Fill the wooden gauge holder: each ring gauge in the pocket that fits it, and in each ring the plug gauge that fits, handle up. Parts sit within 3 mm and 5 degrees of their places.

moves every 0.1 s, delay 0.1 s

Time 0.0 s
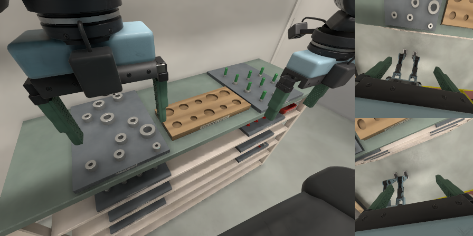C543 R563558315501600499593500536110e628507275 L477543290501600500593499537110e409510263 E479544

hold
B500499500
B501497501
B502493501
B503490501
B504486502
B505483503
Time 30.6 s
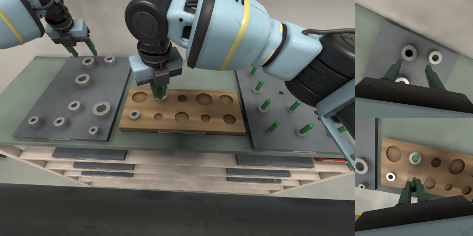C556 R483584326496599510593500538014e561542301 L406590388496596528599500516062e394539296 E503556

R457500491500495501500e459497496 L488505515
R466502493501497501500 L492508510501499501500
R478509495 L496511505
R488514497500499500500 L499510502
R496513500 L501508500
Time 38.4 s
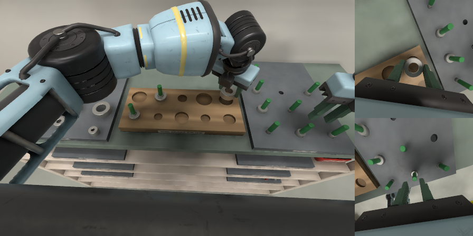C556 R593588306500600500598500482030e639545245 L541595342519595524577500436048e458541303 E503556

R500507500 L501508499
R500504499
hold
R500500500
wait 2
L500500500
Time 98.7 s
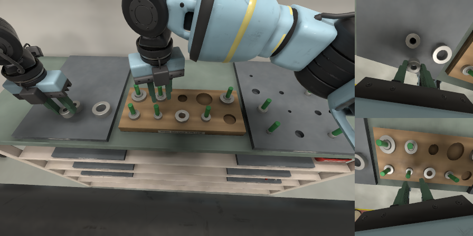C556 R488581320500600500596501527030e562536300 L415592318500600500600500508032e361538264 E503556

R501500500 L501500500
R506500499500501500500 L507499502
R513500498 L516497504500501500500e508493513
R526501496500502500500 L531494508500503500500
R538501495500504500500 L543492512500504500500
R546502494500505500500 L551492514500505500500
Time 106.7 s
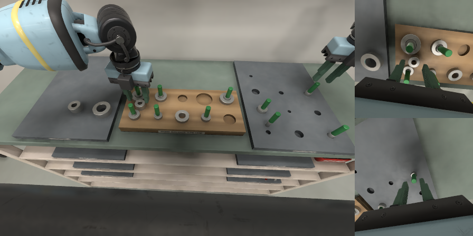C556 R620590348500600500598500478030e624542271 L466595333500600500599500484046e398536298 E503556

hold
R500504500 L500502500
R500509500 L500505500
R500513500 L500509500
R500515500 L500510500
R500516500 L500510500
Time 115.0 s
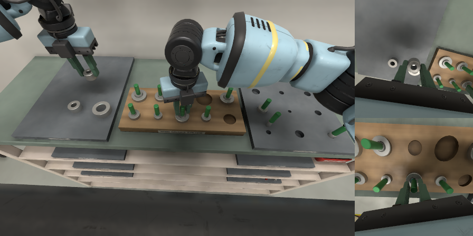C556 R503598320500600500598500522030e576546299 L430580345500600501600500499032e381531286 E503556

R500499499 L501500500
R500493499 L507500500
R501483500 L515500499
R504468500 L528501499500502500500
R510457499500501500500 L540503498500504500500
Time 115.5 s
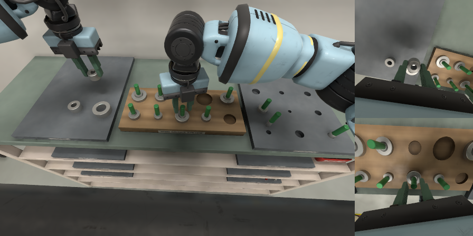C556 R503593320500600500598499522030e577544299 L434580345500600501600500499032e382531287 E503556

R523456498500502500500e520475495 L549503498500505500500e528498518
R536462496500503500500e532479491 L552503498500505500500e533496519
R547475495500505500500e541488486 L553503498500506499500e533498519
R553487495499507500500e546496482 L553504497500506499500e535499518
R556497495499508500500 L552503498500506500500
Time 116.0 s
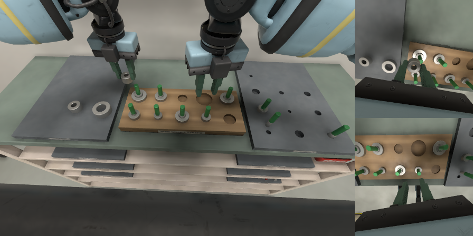C556 R520574318500600501599500516030e589534295 L461582344500600501599500488032e397530297 E503556

R556503495500508500500 L553503498500507500500
R556507494500508500500 L553503498500507500500
R555509494499509500500 L552504498500506500500
R555510495499508500500 L550509498500505499500
R554510495500507499500e536503465 L546515498500504499500
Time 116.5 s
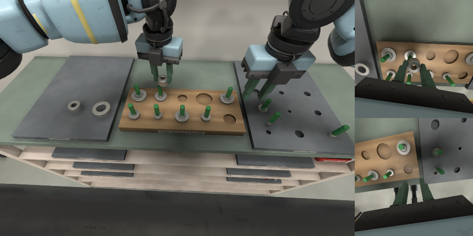C556 R550576315499600500600501500030e614537281 L489584343500600501597500477032e420531305 E503556

R548510496500505499500 L534521498
R539511496500504500500 L521525498501501500500
R524515497 L509524500
R513516499 L502520500
R505514500500501499500 L500513500
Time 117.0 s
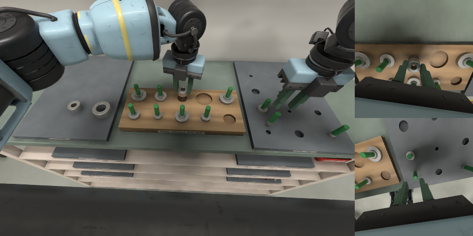C556 R570583313499600500600501493030e629541265 L502596343500600501597500474032e434537307 E503556

R501509500 L500508500
R500504500 L500504500
hold
hold
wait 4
R499504499 L500500500
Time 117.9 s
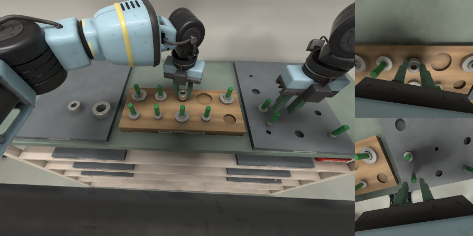C556 R571587313500600500600500492030e630542264 L502599343500600501597500474032e434540307 E503556

R499509499 L500501500
R500513499 L500504500
R500515500 L500505500
R500516500 L500506500
R500515500 L500505500
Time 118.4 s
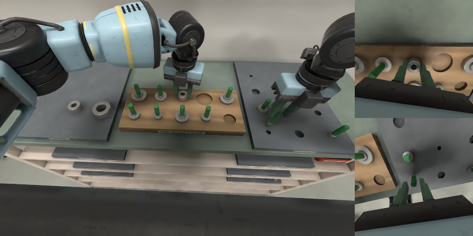C556 R571592313500600500600500492030e630544264 L502601343500600501597500474032e434540307 E503556

R500511500 L500506499
R500507500 L500505499
R500504500 L500503500
hold
hold
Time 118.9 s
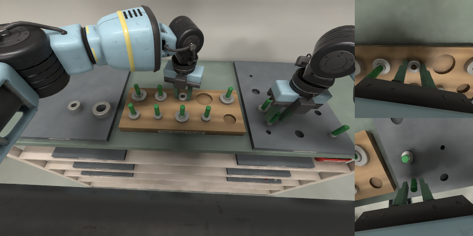C556 R571597313500600500600500492030e630547263 L502603343500600501597500474032e434542307 E503556

R500500500500500500470 L500501500500500500520
hold
hold
hold
R500499500 L500498500
R500492500 L499492500
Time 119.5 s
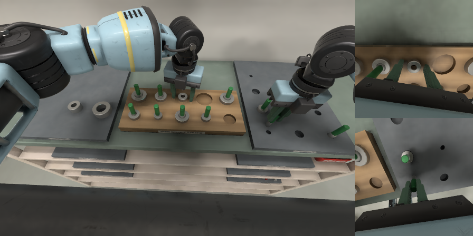C556 R571597313500600500600500492014e630547263 L502604342500600501597500474052e434542307 E503556

R499484501 L498484500
R492478503500499500500 L494472500
R484476506e490488515 L490465499
R481482508500499500500 L487470499500499500500e487481498
R483492507500498500500 L488483498
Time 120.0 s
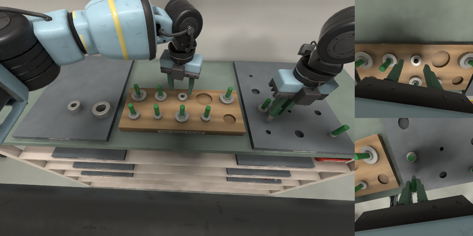C556 R567588314500600500600500493014e627543267 L500592342500600501597500474052e431536307 E503556

R490498504 L493492499
hold
L500499500
hold
hold
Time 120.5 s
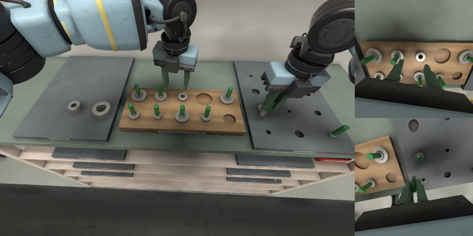C556 R563587316500600500600500494014e624542271 L497588342500600501597500475052e428533306 E503556

hold
R496499502 L495498500
R491499504 L487496499500499500500
R482498507500499500500 L473496497501497500500
R474498510500498500500 L461498496501496500500
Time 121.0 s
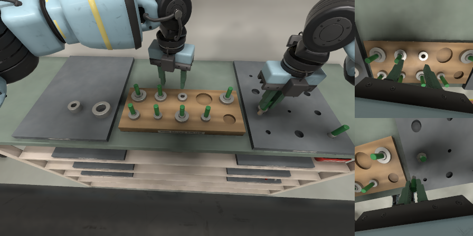C556 R560586317500600500600500495014e623542272 L493587341500600501597500476052e426532306 E503556

R466498514501496500500 L452500495501495500500
R462498515501496500500 L449502495501494500500
R461497515500495500500 L449502494501494500500
R461497516500495500500 L449502494502493500500e455498480
R461498516501495500500 L449502494502492500500
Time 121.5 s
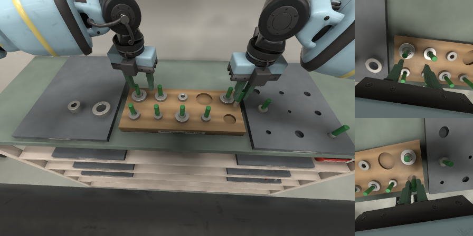C556 R542585325500600500600500502014e609542285 L467587338500600504599500486052e402533300 E503556

R460498516501494500500 L448502494501492500500
R460498515501494500500e463495518 L448503494501493500500
R461497516501495501500e463494516 L448502495502493500500
R462497516501495501500e464495513 L449502494502492500500
R462498515501495500500 L449502494501493500500
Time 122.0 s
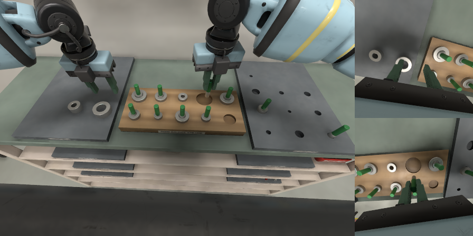C556 R521584334500600501599500512014e590540295 L439588335500600508600500500052e380534286 E503556

R466499513501496500500 L449502495501494500500
R471501511 L452504495501494500500
R478504509500499500500 L460505495501496501500
R484508507500499500500 L468507497500497501500e487501481
R491511504 L480511498
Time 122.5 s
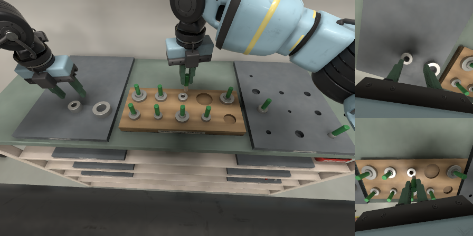C556 R505585340500600501599500517014e572539300 L414591332499600510599500510052e366537270 E503556

R497511502 L491514499
R500509500 L498513499500500500500
R501506500 L500508500
L500503500
L500501500
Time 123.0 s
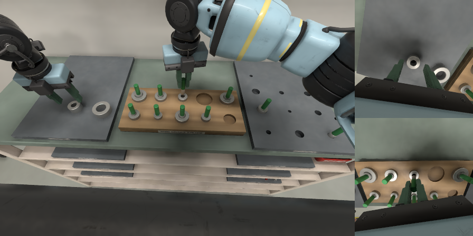C556 R503589340500600502598500517014e569542300 L410596332499600510599500512052e363538267 E503556

R500500500
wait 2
R500500500499499500500 L500503500
L500506500
R500502501499500500500 L500508500
R500503501 L500509500
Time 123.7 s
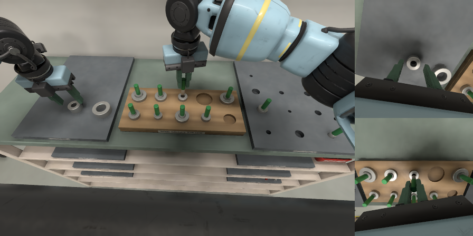C556 R503589341500600501598500518014e569542300 L410598332499600510599500512052e363539267 E503556

R500506500 L500510500
R500508500 L500510500
R500511500 L500508500
R500512500 L500505500
R500512500
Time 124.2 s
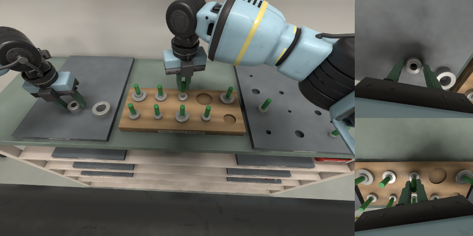C556 R503594341500600500598500518014e569544300 L410602332499600510599500512052e363540267 E503556

R500511500
R500507500
hold
hold
R500500500500500500516 L500500500500500500460
L500500500500500500460
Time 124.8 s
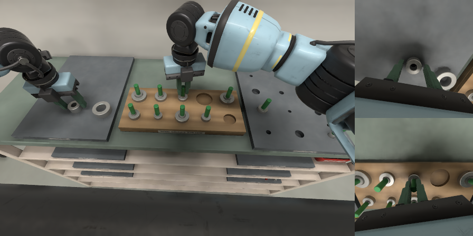C556 R503597341500600500598500518014e569546300 L410603332499600510599500512052e363540267 E503556

L500500500500500500460
L500500500500500500490
R500496500 L500496500500500500490
R500489500e501490500 L500489500500500500490
R502477499 L505478500
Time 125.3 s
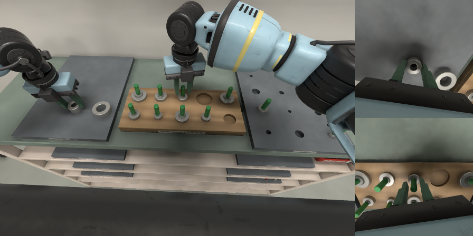C556 R503597341500600500598500518030e569546300 L410602332499600510599500512039e363540267 E503556

R507466498 L512468499501501500500
R510466497500501500500 L517468498500502500500
R510475496 L516477499
R508487497 L511489499
L505496500
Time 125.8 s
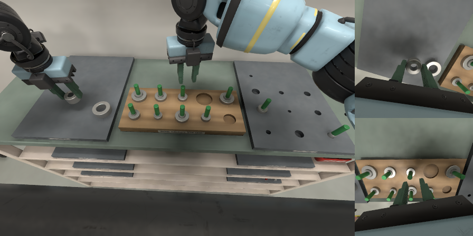C556 R507583340500600500599500517030e572538300 L416589331499600510600500510039e365536269 E503556

hold
hold
R500500499
R503500498 L502496500
R509500497500501500500 L506491499500501500500e502492502
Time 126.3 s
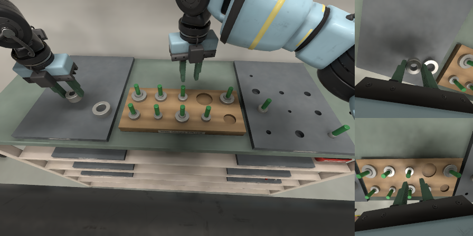C556 R508581339500600500599500517030e573538299 L417588331499600510600500510039e366536270 E503556

R519501494500502500500 L518488498500502500500
R531501491500503500500 L534489497500503500500
R540501488500503500500 L547493496500505501500
R545500486500504500500e544501486 L553496495501507500500
R547501485499505500500e545500483 L555498494500508500500e530494528
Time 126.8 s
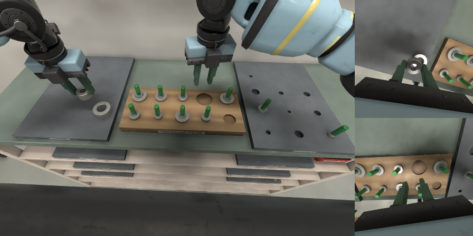C556 R520582335500600501599500514030e586539297 L431584330499600510600500505039e371533277 E503556

R548501484499506500500 L555498495500508500500e533493530
R548500485500506500500 L555498495500508499500e535493528
R548501485500506500500 L555499495500509499500e538496527
R547501485500507500500 L555499495500510500500e539496525
R548502484499507500500 L555499495500510500500e544497524
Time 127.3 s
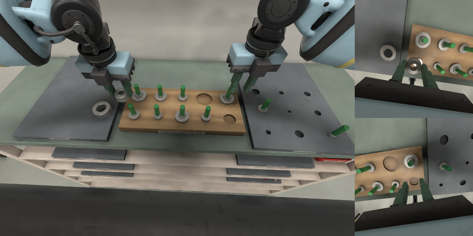C556 R546582327500600501600500503030e609539285 L460583328501599510599500490039e389530292 E503556

R548501484499507500500 L556498495501510499500e546496521
R548502484499507499500 L555499494500510499500e547497518
R547501485500507499500 L555498495500510499500
R548500485500507500500 L555498495500510500500
R548501485500507500500 L555499495501510500500
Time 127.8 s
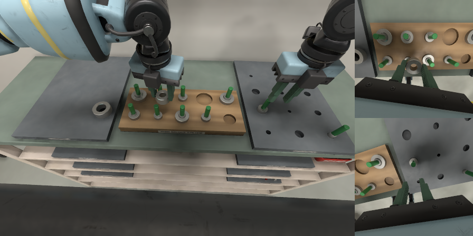C556 R571583318500600500599500490030e627541267 L490582325503599510596500471039e414528303 E503556

R548501484500507500500 L555499494501509499500
R547501484500506500500 L555499494500508499500
R547501485500506500500 L555499495500508500500
R547501485500505499500 L554503495501507500500
R546502485499505499500 L552510495501506499500
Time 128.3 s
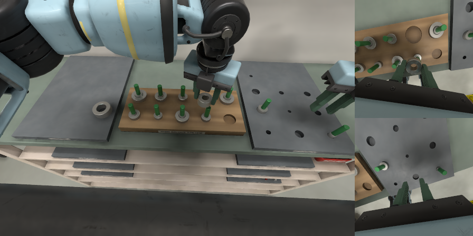C556 R597583310499600501597501478030e639542246 L520582322504599509590500456039e442529306 E503556

R540503487499504500500 L544519496500505499500
R532505490500503500500 L530526498500503500500
R522509493 L516528500
R512513496 L506526500501501499500
R504513499 L501519500
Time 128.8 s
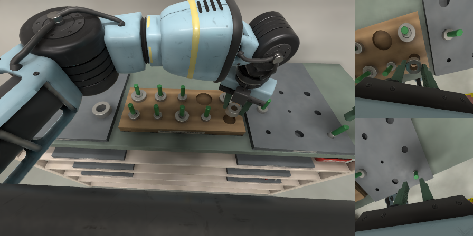C556 R616586304500600500596500472030e642542232 L540593321505599509586500449039e462536302 E503556

R501510500 L499512500500500500500
R500505500 L499506500
R500502500
hold
hold
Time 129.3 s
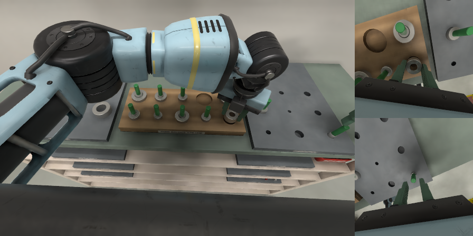C556 R617590303500600500596500472030e643542231 L540599320506599509586500449039e462539302 E503556

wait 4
R499504500 L500500500
R499509501 L501502500
R500513501 L501504500
R500515501 L500505500
R500516500 L500505500
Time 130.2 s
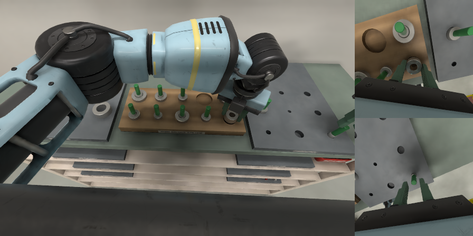C556 R617594304500600500596500472030e643543231 L541600320506599509586500449039e463540302 E503556

R500516500 L500505500
R500512500 L500505500
R500508500 L500505500
hold
hold
